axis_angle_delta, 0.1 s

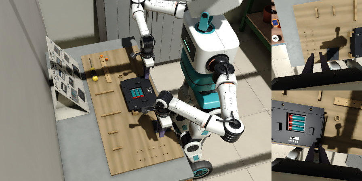R 339 -80 930, 0 -1 -100, 8 -100 1, 16. L 368 354 985, 0 0 -100, 7 -100 0, 23. Base. Camera 665 1165 2312, -13 -63 -76, -98 20 0

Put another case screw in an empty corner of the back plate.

right position: 0.0 -0.1 0.1; gripper: 2.3
left position: 0.0 0.0 0.0
base: 0.0 0.0 0.0
